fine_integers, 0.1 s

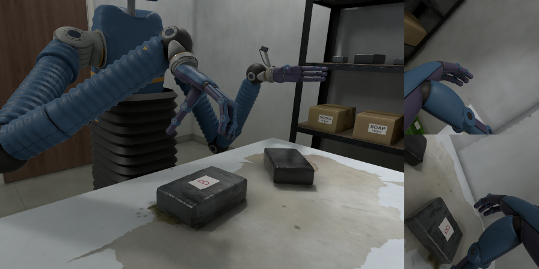R 752 -233 889, 19 -36 -91, 98 17 14, 116, tips 16 -37 134, 23 125 133, 6 126 133, -10 125 130. L 693 316 1011, 84 -53 6, -54 -84 2, 116, tips 15 27 139, 23 -111 142, 6 -111 142, -11 -111 137. Camera 1174 -593 1048, -71 64 -28, 66 75 3
75226,-23286,88913,17900,20741,-2131,11620,1566,-3699,13379,2343,12485,13349,594,12623,13283,-1046,12472,12975,69347,31566,101093,18372,-5114,19354,11620,1506,2676,13883,2306,-11088,14217,602,-11080,14211,-1055,-11149,13747

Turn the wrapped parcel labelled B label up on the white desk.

72323,-24305,91652,18477,21594,-1600,11620,1538,-4047,13186,2346,12378,13444,594,12386,13425,-1042,12487,12970,69337,31553,101085,18374,-5112,19363,11620,1505,2676,13883,2306,-11088,14217,602,-11079,14211,-1056,-11148,13747
